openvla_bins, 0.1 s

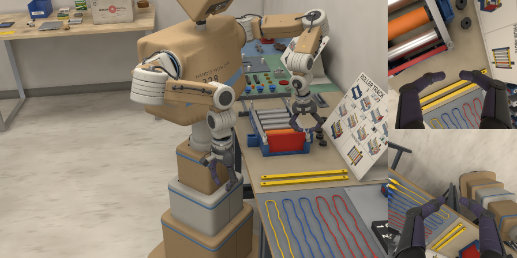R 91 174 1305, 6 86 50, -65 -35 68, 27, tips 0 -22 146, 0 21 147. L 451 11 1658, 23 82 53, 93 -2 -37, 24, tips 0 21 131, 0 -20 131. Base. Camera 995, -5 -86 -50

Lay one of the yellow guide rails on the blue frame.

128 128 128 128 128 128 55 128 128 128 128 128 128 124 133 120 117 94 111 49 128 128 128 128 128 128 128 128 128
